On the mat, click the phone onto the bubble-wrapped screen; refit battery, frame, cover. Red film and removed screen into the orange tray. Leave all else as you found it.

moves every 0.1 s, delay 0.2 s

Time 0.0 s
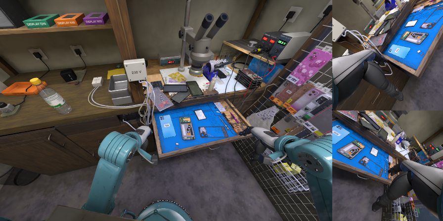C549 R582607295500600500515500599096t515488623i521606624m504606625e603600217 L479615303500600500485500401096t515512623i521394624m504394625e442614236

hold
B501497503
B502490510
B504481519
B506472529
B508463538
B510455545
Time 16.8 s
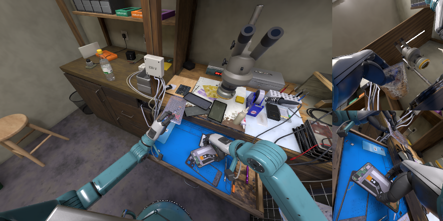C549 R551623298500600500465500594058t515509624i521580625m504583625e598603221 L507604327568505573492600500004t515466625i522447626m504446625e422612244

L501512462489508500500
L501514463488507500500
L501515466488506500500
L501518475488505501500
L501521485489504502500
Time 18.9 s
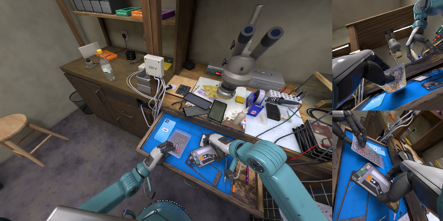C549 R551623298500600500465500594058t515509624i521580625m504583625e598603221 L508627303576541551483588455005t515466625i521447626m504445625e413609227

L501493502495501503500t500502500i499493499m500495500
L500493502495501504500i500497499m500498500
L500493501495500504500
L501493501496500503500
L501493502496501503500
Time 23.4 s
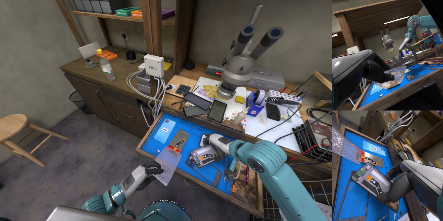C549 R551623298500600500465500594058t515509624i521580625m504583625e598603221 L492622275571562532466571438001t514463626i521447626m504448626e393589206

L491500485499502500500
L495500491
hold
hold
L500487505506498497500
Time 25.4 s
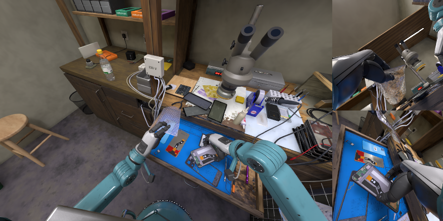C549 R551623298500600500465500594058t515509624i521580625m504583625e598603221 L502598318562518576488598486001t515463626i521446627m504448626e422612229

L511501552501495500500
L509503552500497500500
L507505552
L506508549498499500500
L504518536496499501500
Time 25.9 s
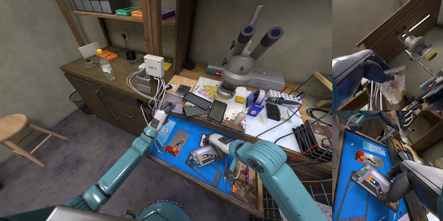C549 R551623298500600500465500594058t515509624i521580625m504583625e598603221 L509598346556515581490599488001t515463626i521446627m504448626e436612252

L503527520494500501500
L500532506492500501500
L499531498492500501500
L499532493492500502500
L499529493492500502500
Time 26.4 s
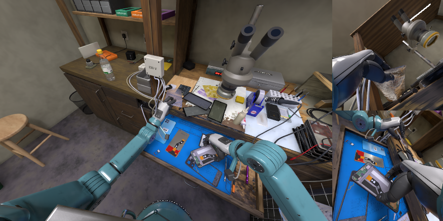C549 R551623298500600500465500594058t515509624i521580625m504583625e598603221 L511610359556523580489597480001t515463626i521446627m504448626e440610260

L499519496
hold
hold
hold
L500500500
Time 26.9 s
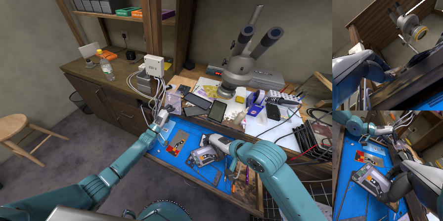C549 R551623298500600500465500594058t515509624i521580625m504583625e598603221 L510620357555531578487595472001t515463626i521446627m504448626e440611258

hold
Lt501491497i499506498m500501499
Lt501501498i500496499m500492499
Lt500509499i500487500m500487500
Lt501511499i500486498m500487499
Li500489499
Lt500504500i500496500
Lm500499500
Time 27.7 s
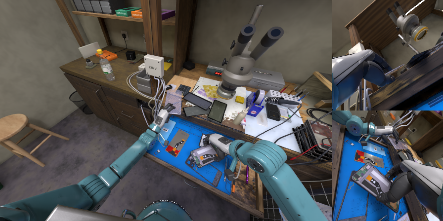C549 R551623298500600500465500594058t515509624i521580625m504583625e598603221 L510620357555531578487595471022t515472624i521435625m504434625e440611258

Li500501500
hold
hold
hold
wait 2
R480490506 L497497478t500501500i500498500m500499500
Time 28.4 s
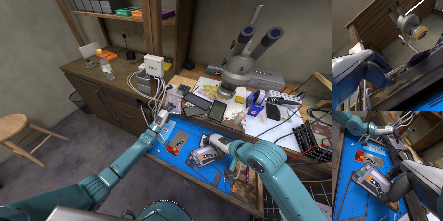C549 R551623298500600500465500594058t515509624i521580625m504583625e598603221 L510620357555531578487595471026t515474624i521433625m504432625e440611258

R460481511t501524497i499487498m500490498 L492494457499500500500t500507500i500493500m500493500
R451476513t502527496i499485498 L483490452495502501500t500512500i500488500m500488500
R453476513500500501500m500489498 L476486458491504503500t500516500i500485500m500484500
R461480511499501505500 L469482469487505504500i500489500
R470484508499502509500 L465480479485506504500
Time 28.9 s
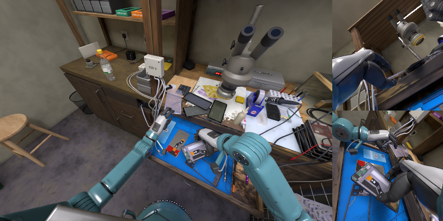C549 R535615302500600500465499594057t515509624i521580625m504583625e583607238 L505617341556536575485593467044t515483625i521423625m504423625e429613239

R481488506498503514500 L464479484485507505500
R488491505498504517500e494503495 L464479485485507505500
R491492503498505518500e503502492 L464480485484506505500e452477501
R492491502498505518500e502503491 L465481486484506504500e453473504
R493489502498504519500 L471484488484505501500
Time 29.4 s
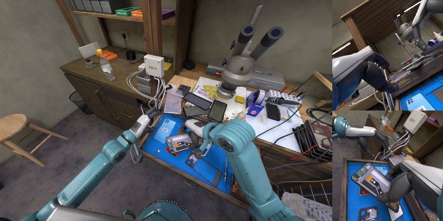C549 R521608306477597498471495595057t515509624i521580625m504583625e576609241 L486608329559560555472578445062t515492624i521415625m504415625e403605235

R493489502498504519500 L477487492483503497500
R494490502498505518500e503502489 L481489495483501495500
R495491501498505518500e508501488 L482489496483500494500
R497492501498505518500 L483488498483500493500
R498494500498505518500 L484488498483500493500
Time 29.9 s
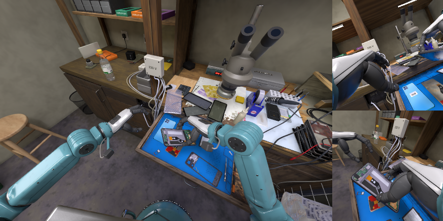C549 R516602307446584498482490598057t515509624i521580625m504583625e577610235 L473600323563572530469559425062t515492624i521415625m504414625e386592238

R498495500498505518500 L485489499483500493500
R498495500498504518500e500503481 L487490500483499493500
R498495500498504518500e506501483 L488490500484498492500
R498496500498505518500e501501481 L489491500485498491500
R498496500498505518500e492503480 L489492499485499490500
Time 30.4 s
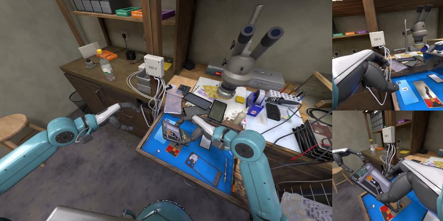C549 R514598307421561501493490599057t515509624i521580625m504583625e576612225 L465594322572569508476535409062t515492624i521415625m504414625e377580242

R497495500498505518500e496501482 L491491499486499489500
R497496500498505518500e502500484 L496493498486499488500
R497496500498504518500 L502495497486499488500
R497496500498504518500e494501485 L508498496486499488500
R497495500498505518500e500499486 L514500496487498488500
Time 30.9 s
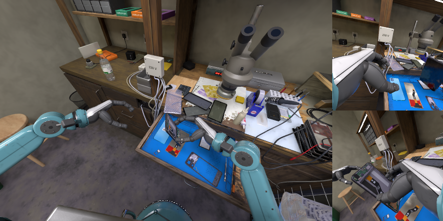C549 R512594308405532507505493600057t515509624i521580625m504583625e574613216 L461589320585553493483513402062t515492624i521415625m504414625e374576242

R496496499498505518500e499499487 L526503492491499486500
R497497500498504517500 L538505489496499483500
R498498500499503511500 L542506488497499482500
L543505488498500482500
L543506488498500482500
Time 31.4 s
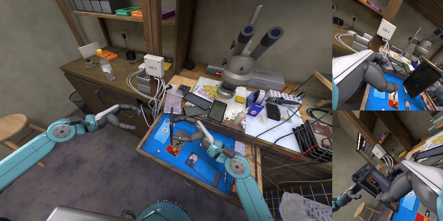C549 R510591308401501514514500599057t515509624i521580625m504583625e572613210 L475589316596526487487500401062t515492624i521415625m504414625e383589241

L540506489498499483500
L525503492499499490500
L509501497
hold
hold
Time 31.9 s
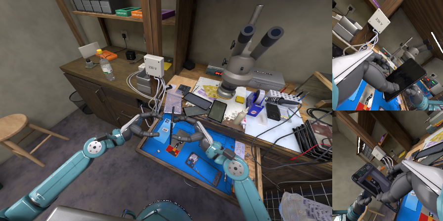C549 R510591308401499515515500599057t515509624i521580625m504583625e572613209 L493590310599500487487500401062t515492624i521415625m504414625e398601237

L505500499
L510500499
L512500499
L512500499500501500500
L512500498
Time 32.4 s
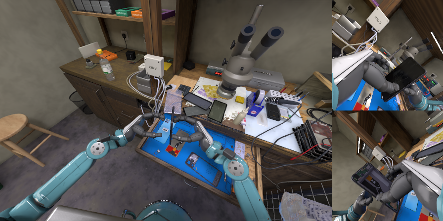C549 R510591308401500515515500599057t515509624i521580625m504583625e572613209 L496591310599501487487500401062t515492624i521415625m504414625e400603238

L510500499
L509500499
L508500499
L505500499
hold
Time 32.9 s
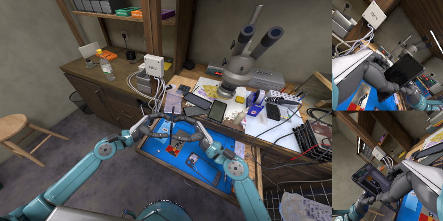C549 R510591308401500515515500599057t515509624i521580625m504583625e572613209 L502591309599501486486500401062t515492624i521415625m504414625e405606238

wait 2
Lt500496500i500503500m500503500
Lt500494500i500505500m500505500
Li500505500
Lt500495500i499500500m500501500
Lt501495500i500503500m500501500
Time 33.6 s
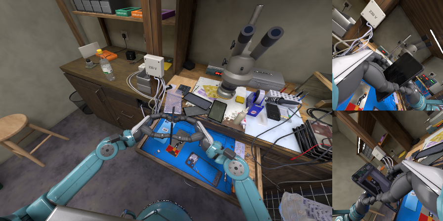C549 R511591308401500515515500599057t514509624i521580625m504583625e572613209 L502591309599501486486500401057t515490624i521418625m504418625e405606238

Lt501484498i500510499m500505499
Lt502474496i500516498m500508499
Lt502472495i499516498m500509499
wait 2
Li500515497m500509498
hold
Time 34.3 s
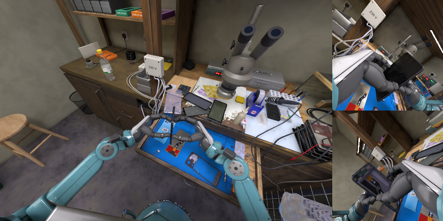C549 R511591308401500516516499599057t514509624i521580625m504583625e572613209 L502591309599501487487500401054t515489625i521422625m504418625e405606238

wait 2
L499500501
L497500501
L496500501
L495500502
L492500503
L488500504
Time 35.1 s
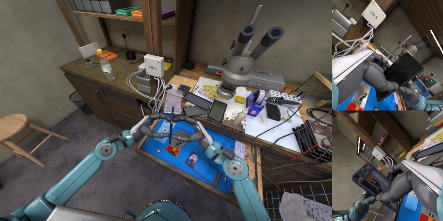C549 R510591308401500515515500599057t514510624i521580625m503583626e571613209 L501591309599501486486500401054t515489625i521422625m504419625e404605238

L482500503
L478500503
L484500502
L494500501
hold
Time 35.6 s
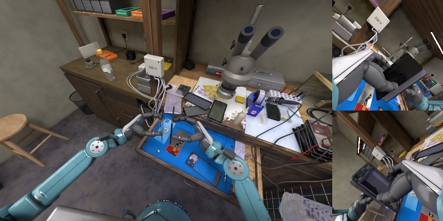C549 R510591308401500515515500599057t514510624i521580625m504583626e572613209 L493591311599501486486500401053t514489625i521422625m504418625e397601238

hold
hold
B500502499
B500507497
B500512495
B501516492
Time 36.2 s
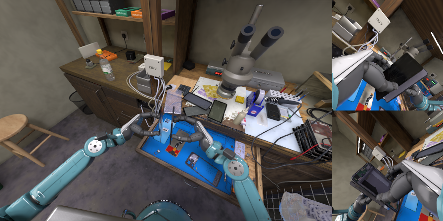C549 R510591308401499515515500599057t514510624i521580625m504583626e571613209 L493591311599501486486500401053t514489625i521422625m504418625e396601238

B501520490
B501525488
B501529486
B501534484
B501538482
